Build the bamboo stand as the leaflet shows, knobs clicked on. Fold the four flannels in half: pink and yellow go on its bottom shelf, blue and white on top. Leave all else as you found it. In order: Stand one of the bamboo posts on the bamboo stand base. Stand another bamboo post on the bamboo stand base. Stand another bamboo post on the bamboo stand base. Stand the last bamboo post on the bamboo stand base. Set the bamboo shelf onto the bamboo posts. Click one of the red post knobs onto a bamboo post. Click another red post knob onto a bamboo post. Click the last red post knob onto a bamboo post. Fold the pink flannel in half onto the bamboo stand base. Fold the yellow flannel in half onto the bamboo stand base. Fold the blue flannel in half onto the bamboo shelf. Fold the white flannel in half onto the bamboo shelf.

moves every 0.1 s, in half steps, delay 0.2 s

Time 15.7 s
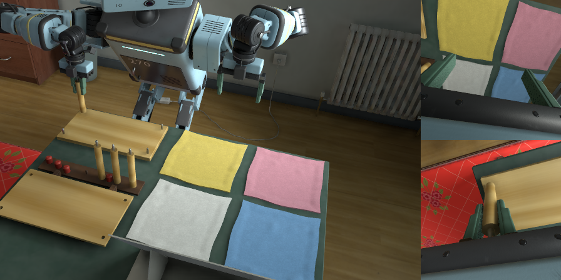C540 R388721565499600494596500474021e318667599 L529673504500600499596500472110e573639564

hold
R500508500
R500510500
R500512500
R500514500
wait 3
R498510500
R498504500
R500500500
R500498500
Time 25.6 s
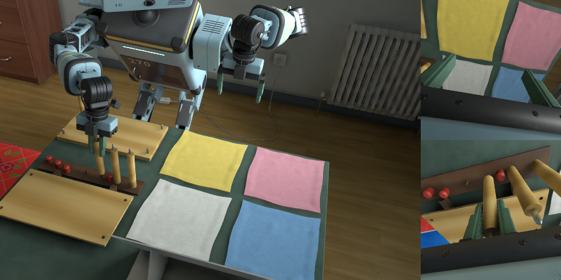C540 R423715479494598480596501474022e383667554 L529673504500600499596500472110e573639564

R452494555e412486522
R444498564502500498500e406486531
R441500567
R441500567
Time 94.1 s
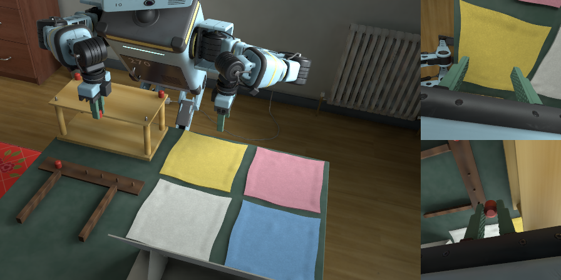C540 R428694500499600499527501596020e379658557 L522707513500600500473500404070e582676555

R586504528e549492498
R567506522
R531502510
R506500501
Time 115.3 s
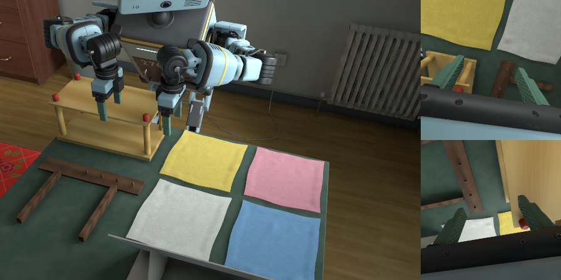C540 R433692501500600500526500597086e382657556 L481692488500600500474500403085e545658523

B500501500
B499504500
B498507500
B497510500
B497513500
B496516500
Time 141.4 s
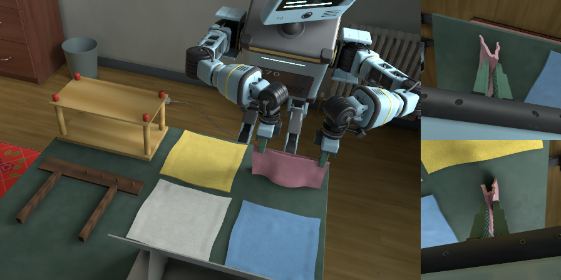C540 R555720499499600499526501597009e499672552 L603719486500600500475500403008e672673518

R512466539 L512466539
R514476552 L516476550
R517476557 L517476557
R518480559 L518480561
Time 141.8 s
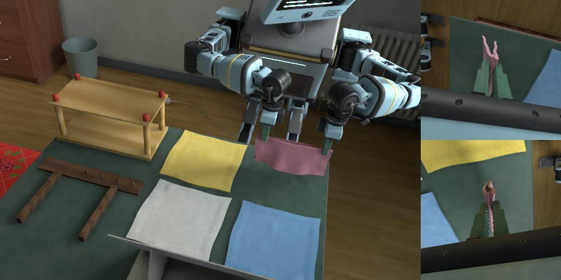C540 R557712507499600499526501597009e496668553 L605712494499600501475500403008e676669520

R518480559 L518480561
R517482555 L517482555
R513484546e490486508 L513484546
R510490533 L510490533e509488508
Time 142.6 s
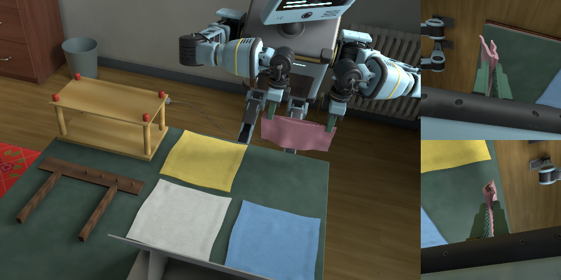C540 R562706525499600499526501597009e493664555 L610706511499600500475500403008e684666525

hold
hold
hold
hold
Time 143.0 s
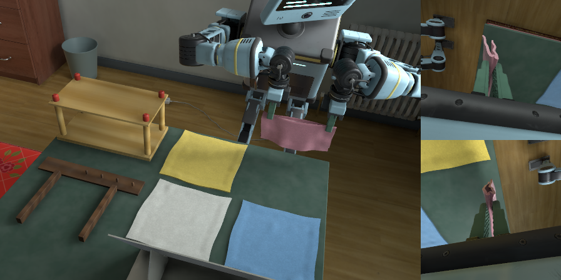C540 R562706525499600500526501597009e493664555 L610706512499600501475500403008e684666525

hold
hold
hold
hold
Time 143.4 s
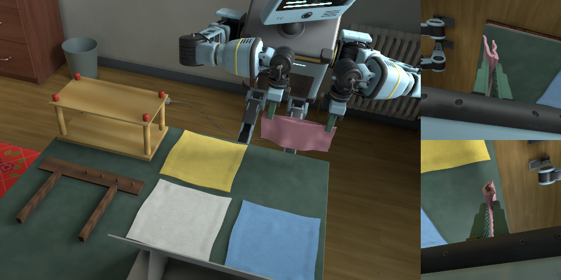C540 R562706525499600500526501597009e493664555 L610706511499600501475501403008e684666525

hold
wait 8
B500498500
B499495500
B498493500
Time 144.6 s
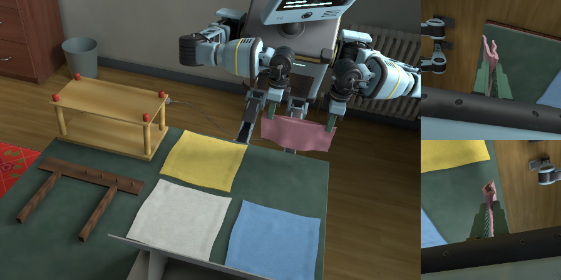C540 R562706525499600500526501597009e492664555 L610706511499600501475501403008e684666525

B497490500
B497488500
L500500500 B497486501
B496483501
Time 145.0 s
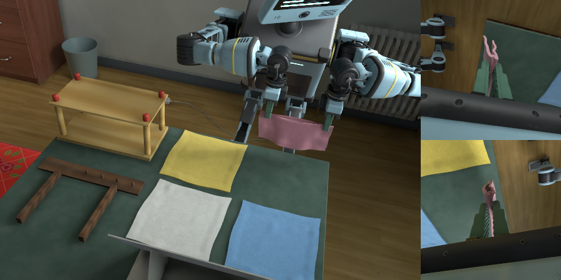C540 R558706527499600500526501597009e489664558 L606706514499600501475501403008e680666527

B496481500
B495479500
B495477501
B494475501
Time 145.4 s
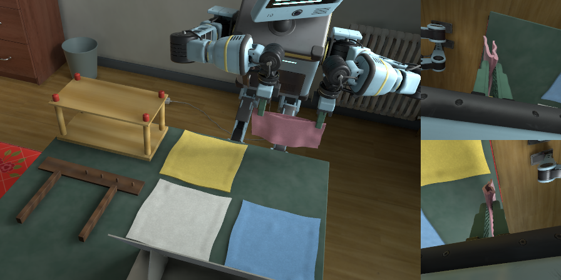C540 R552706530499600500526501597009e482664561 L600706517499600501475500403008e673666531

B494473501
B493471500
B493469500
B492468501
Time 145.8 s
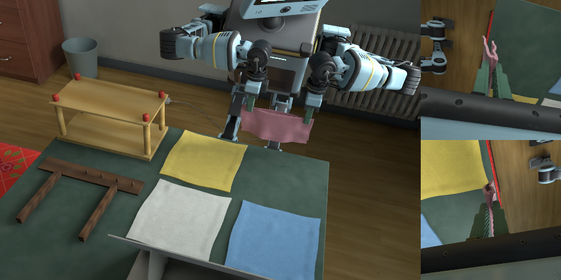C540 R543706536499600500526501597009e471664567 L590706522499600501475501403008e663666537

B492466501
B492465501
B492464501
B491463501
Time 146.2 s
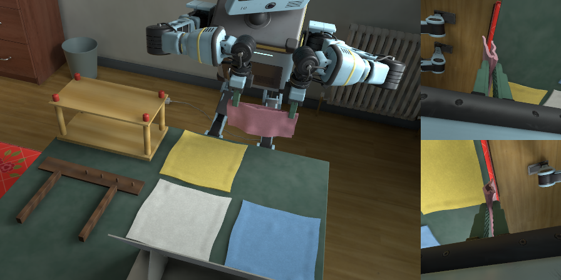C540 R530706543499600500526501597009e458664574 L578706530499600501475501403008e650666544

B491462501
B491461501
B491461501
B491460501
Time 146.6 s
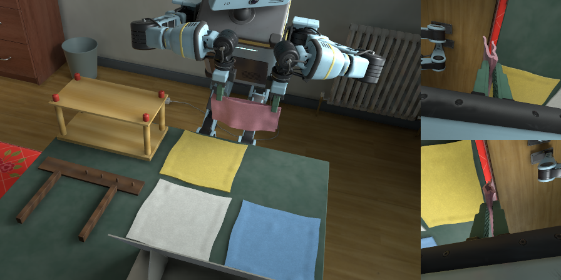C540 R515706551499600500525501597009e443664581 L563706538499600501476500403008e635666553

B491460501
B491460501
B490460501
B490460501
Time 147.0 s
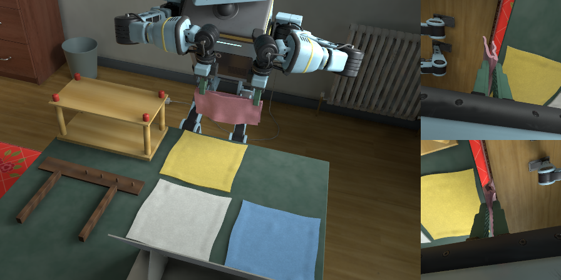C540 R500706559499600500525501597009e428664589 L547706546499600501476501403008e620666561

B491461501
B491461500
B491462500
B491463501
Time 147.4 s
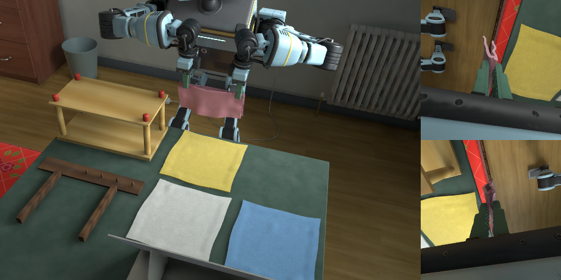C540 R484706567499600499525501597009e412664597 L532706554499600501476500403008e604666570

B492464501
B492465501
B492466501
B492467501
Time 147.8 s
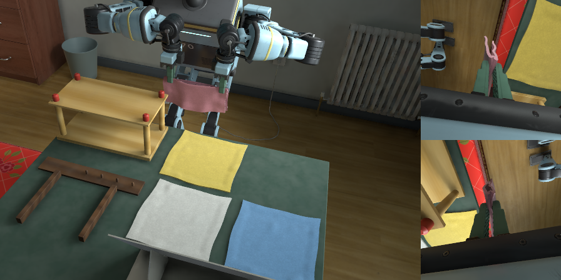C540 R470706575499600499524501597009e398664605 L518706562499600501476500403008e590666577

B493469501
B493471501
B494472500
B494474500
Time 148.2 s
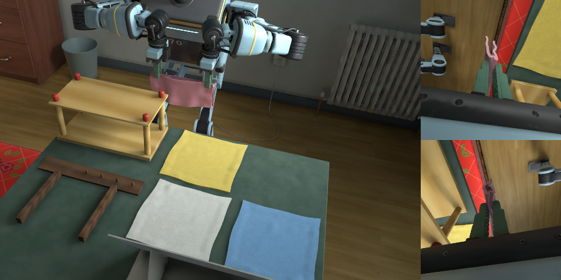C540 R457706581499600499524501597009e386664611 L505706569499600501477500403008e578666584

B495476501
B495479501
B495481500
B496483500
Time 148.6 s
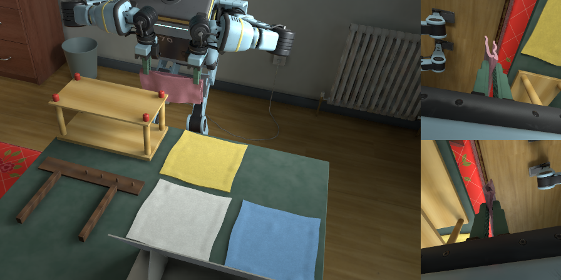C540 R446706587499600500524501597009e376664616 L494706574499600501477501403008e568666589

B497485500
B497488501
B497490501
B498492500
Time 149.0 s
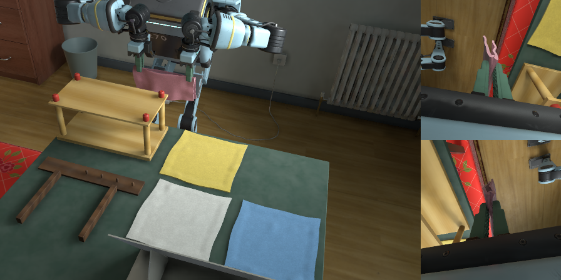C540 R441706590499600500524501597009e370664619 L489706577499600501477501403008e562666592

B499495500
hold
hold
hold
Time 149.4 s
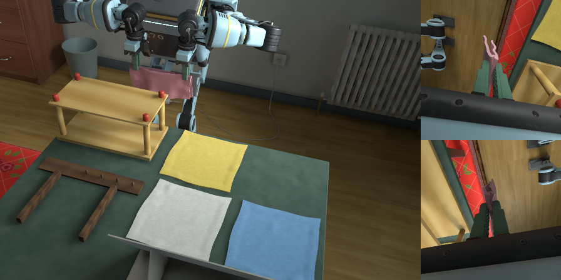C540 R438706591499600499524501597009e368664620 L486706579499600501477501403008e560666594

hold
hold
hold
hold
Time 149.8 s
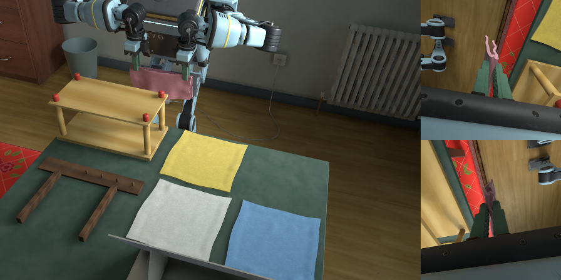C540 R438706591499600500524501597009e368664620 L487706579499600501477501403008e560666594

hold
hold
hold
hold
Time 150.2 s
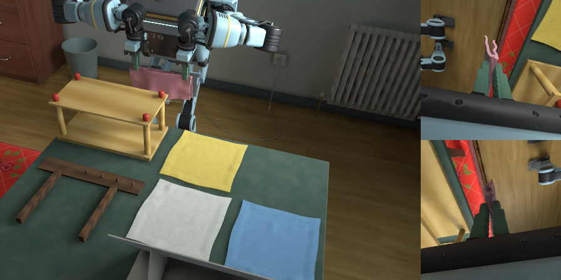C540 R438706591499600500524501597009e368664620 L487706579499600501477501403008e560666594

hold
hold
hold
R498500500498500502500 L498500500498500502500
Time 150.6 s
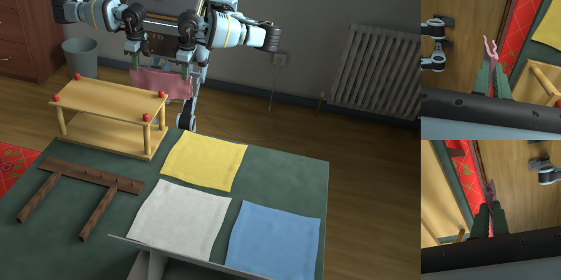C540 R438706591499600500524501597009e368664620 L487706579499600501477501403008e560666594

R496502499494500501500 L495502497494500501500
R491502496487500503500 L491502496487500503500
R485504495483500505500 L487502493481500504500
R483504494476500505500 L483502492476500505500
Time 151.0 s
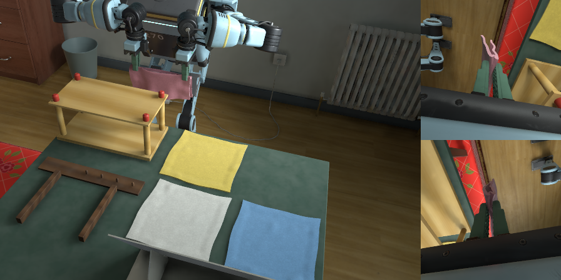C540 R437707591498600494524506597009e367663620 L485706578498600496477495403008e560666594

R481504492472500506500 L479504492474502507500
R481502492472500506500 L480504490472502508500
R481502492472502506500 L482504490472502508500
R481502494472502508500 L482504490472500506500
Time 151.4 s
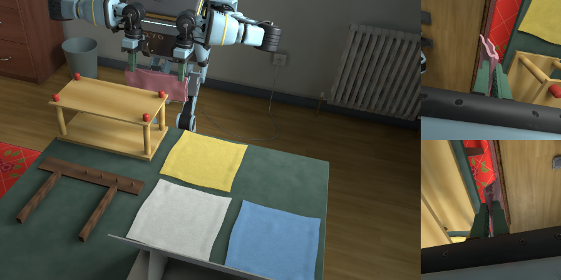C540 R433707589493596473523528593008e363662623 L481707576493596474477473406008e560666594

R479502494472500508500 L480502490472500506500
R479504492472500506500 L480502490472502508500e494498499
R480504490472500506500e487490512 L480504490472502508500e495498497
R480504490472500508500 L480506490472500506500e489500494
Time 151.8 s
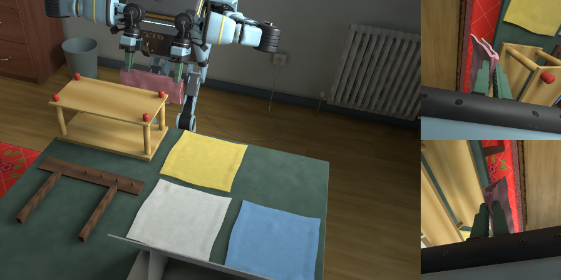C540 R429708587489589456522546586008e359661625 L477707574489590457478455413008e560666593

R478506489472500508500 L478508489472500506500
R476508487474502509500 L478508487472500508500
R476508487474502509500 L478506487472500508500
R478508487472500508500 L478508487472500508500
